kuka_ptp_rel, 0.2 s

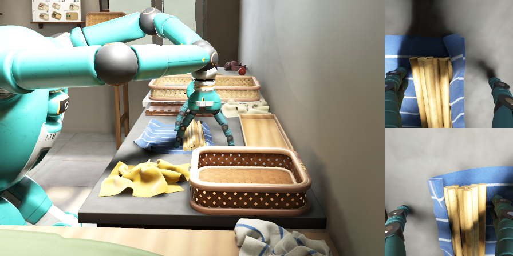R joints 121 50 -81 81 97 -87 -123, 593 -98 16, 1 0 -100, -100 0 -1, 126, tips 0 -75 145, 12 77 146, -12 76 146. L joints 136 46 -105 82 -68 72 57, 580 69 15, 1 0 -100, 100 -1 1, 126, tips 0 75 145, 12 -76 146, -12 -76 146. Torso joints 327. Base. Camera 609 -1269 391, -4 96 -27, 100 4 0

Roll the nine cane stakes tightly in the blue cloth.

R: PTP_REL {A1 0.22, A2 -0.06, A3 0.12, A4 0.16, A5 0.11, A6 -0.24, A7 0.28}
R: SET_index({index_x 0.0, index_y -1.1, index_z -0.7})
R: SET_middle({middle_x 0.0, middle_y -1.2, middle_z 0.6})
L: GRIP(125.8)
L: SET_index({index_x 0.0, index_y 1.1, index_z 0.2})
L: SET_middle({middle_x 0.0, middle_y 0.2, middle_z 1.0})
